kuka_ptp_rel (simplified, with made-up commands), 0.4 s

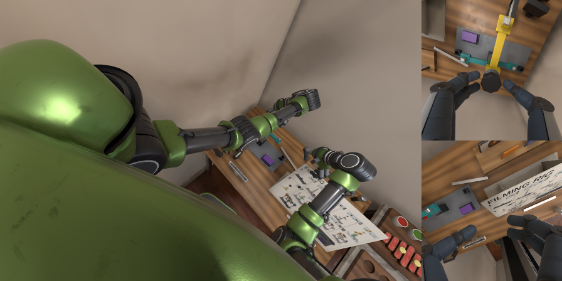R joints 6 5 113 31 -93 126, 524 -220 320, 5 -6 -100, -58 -81 2, 46, tips 0 -32 129, 12 31 131, -12 31 131. L joints -24 46 46 -38 -103 -76, 674 24 303, 1 -1 -100, 10 100 -1, 39, tips 0 28 145, 12 -28 147, -12 -27 147. Torso joints 825. Base. Camera 85 35 1029, 35 26 -90, 58 -81 0

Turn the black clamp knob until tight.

R: GRIP(46.0)
L: PTP_REL {A1 0.12, A2 0.72, A3 -1.40, A4 0.40, A5 -0.10, A6 1.17}
L: GRIP(39.6)
